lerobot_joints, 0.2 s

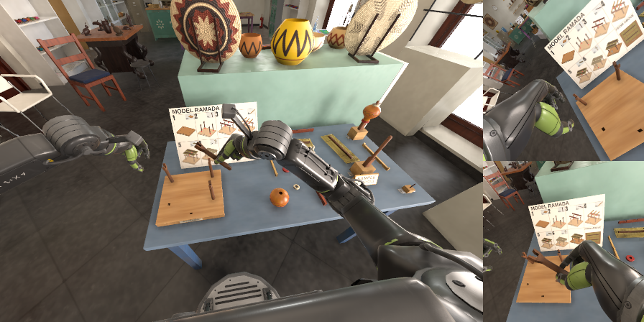R joints 49 23 -45 126 37 -93 100, 448 11 1055, 3 69 -73, 95 -25 -19, 1, tips 15 36 124, 15 61 126, 7 44 66, -10 40 60, -20 38 54. L joints 84 65 -82 114 -118 67 -131, 504 264 1016, 0 -1 -100, -100 9 0, 25, tips 14 -19 124, 16 -74 125, 6 -44 74, -10 -40 66, -22 -39 60. Torso joints 451. Base. Head -8 48. Camera 102 -10 1419, 66 -9 -74, -14 -99 0
{"right_j1.pos": 49.0, "right_j2.pos": 22.9, "right_j3.pos": -44.6, "right_j4.pos": 125.7, "right_j5.pos": 37.1, "right_j6.pos": -93.3, "right_j7.pos": 99.6, "right_grip.pos": 1, "right_thumb_x.pos": 15.1, "right_thumb_y.pos": 36.5, "right_thumb_z.pos": 124.4, "right_index_x.pos": 15.3, "right_index_y.pos": 60.7, "right_index_z.pos": 126.3, "right_middle_x.pos": 6.6, "right_middle_y.pos": 43.6, "right_middle_z.pos": 66.2, "right_ring_x.pos": -9.6, "right_ring_y.pos": 39.6, "right_ring_z.pos": 59.8, "right_little_x.pos": -20.3, "right_little_y.pos": 38.2, "right_little_z.pos": 54.2, "left_j1.pos": 83.7, "left_j2.pos": 64.6, "left_j3.pos": -81.8, "left_j4.pos": 114.2, "left_j5.pos": -118.4, "left_j6.pos": 67.3, "left_j7.pos": -130.8, "left_grip.pos": 26, "left_thumb_x.pos": 14.4, "left_thumb_y.pos": -19.1, "left_thumb_z.pos": 123.8, "left_index_x.pos": 15.6, "left_index_y.pos": -74.2, "left_index_z.pos": 125.5, "left_middle_x.pos": 6.3, "left_middle_y.pos": -43.6, "left_middle_z.pos": 74.0, "left_ring_x.pos": -9.8, "left_ring_y.pos": -40.0, "left_ring_z.pos": 65.9, "left_little_x.pos": -21.7, "left_little_y.pos": -39.1, "left_little_z.pos": 59.6, "t1.pos": 451.3, "forward.pos": 0.0, "left.pos": 0.0, "turn_left.pos": 0.0, "pan.pos": -8.1, "tilt.pos": 47.7}

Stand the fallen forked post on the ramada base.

{"right_j1.pos": 49.0, "right_j2.pos": 22.8, "right_j3.pos": -44.7, "right_j4.pos": 125.7, "right_j5.pos": 37.0, "right_j6.pos": -93.4, "right_j7.pos": 99.6, "right_grip.pos": 0, "right_thumb_x.pos": 17.1, "right_thumb_y.pos": 51.1, "right_thumb_z.pos": 119.4, "right_index_x.pos": 17.5, "right_index_y.pos": 47.1, "right_index_z.pos": 122.1, "right_middle_x.pos": 6.5, "right_middle_y.pos": 43.5, "right_middle_z.pos": 66.4, "right_ring_x.pos": -9.8, "right_ring_y.pos": 39.9, "right_ring_z.pos": 59.5, "right_little_x.pos": -20.1, "right_little_y.pos": 38.4, "right_little_z.pos": 54.2, "left_j1.pos": 86.0, "left_j2.pos": 65.6, "left_j3.pos": -78.7, "left_j4.pos": 111.6, "left_j5.pos": -109.3, "left_j6.pos": 67.7, "left_j7.pos": -134.4, "left_grip.pos": 16, "left_thumb_x.pos": 15.4, "left_thumb_y.pos": -23.6, "left_thumb_z.pos": 123.8, "left_index_x.pos": 15.5, "left_index_y.pos": -68.8, "left_index_z.pos": 124.5, "left_middle_x.pos": 6.3, "left_middle_y.pos": -43.2, "left_middle_z.pos": 73.9, "left_ring_x.pos": -9.9, "left_ring_y.pos": -39.9, "left_ring_z.pos": 65.9, "left_little_x.pos": -21.3, "left_little_y.pos": -39.2, "left_little_z.pos": 59.3, "t1.pos": 451.3, "forward.pos": 0.0, "left.pos": 0.1, "turn_left.pos": 0.0, "pan.pos": -8.0, "tilt.pos": 47.7}
